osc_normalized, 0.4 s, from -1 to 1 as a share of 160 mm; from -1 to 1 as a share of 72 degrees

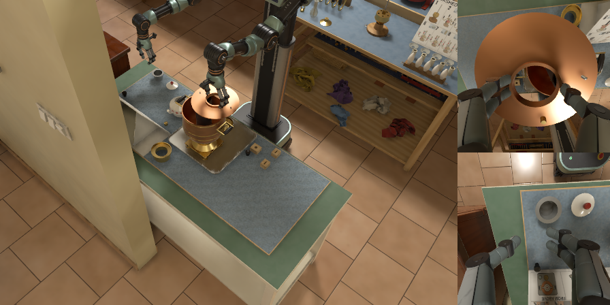R 499 -435 149, 0 0 -100, 0 100 0, 40, tips 0 -29 145, 12 28 146, -12 27 146. L 666 204 400, 1 2 -100, -14 -99 -2, 76, tips 0 50 145, 12 -42 147, -12 -43 147. Base. Camera 1617 1010 1664, -48 -37 -80, -64 77 4

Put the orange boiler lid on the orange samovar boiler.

[-0.001, -0.003, -0.001, 0.000, 0.000, 0.000, 0.37, 0.000, 0.000, 0.000, 0.000, 0.000, 0.000, 0.000, 0.000, 0.000, -0.020, -0.403, -0.063, -0.012, 0.007, -0.088, 0.03, 0.000, 0.000, 0.000, 0.000, 0.000, 0.000, 0.000, 0.000, 0.000, 0.000, 0.000, 0.000]
